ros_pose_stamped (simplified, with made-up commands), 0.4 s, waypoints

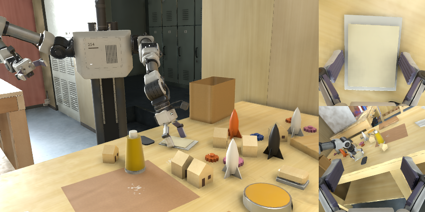R 534 -272 1067, 78 62 -7, 54 -72 -44, 96. L 800 286 798, 28 34 -90, 77 -64 0, 92. Camera 1789 80 1225, -95 13 -27, 15 99 -3
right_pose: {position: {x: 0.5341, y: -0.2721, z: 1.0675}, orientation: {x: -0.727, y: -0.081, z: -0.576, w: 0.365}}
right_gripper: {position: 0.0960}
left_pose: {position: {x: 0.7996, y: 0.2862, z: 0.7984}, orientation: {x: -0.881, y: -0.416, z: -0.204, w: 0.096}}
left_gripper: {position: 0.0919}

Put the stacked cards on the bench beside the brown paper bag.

right_pose: {position: {x: 0.5347, y: -0.2719, z: 1.0672}, orientation: {x: -0.727, y: -0.081, z: -0.576, w: 0.364}}
left_pose: {position: {x: 0.8008, y: 0.2863, z: 0.7969}, orientation: {x: -0.881, y: -0.416, z: -0.204, w: 0.096}}
left_gripper: {position: 0.0870}
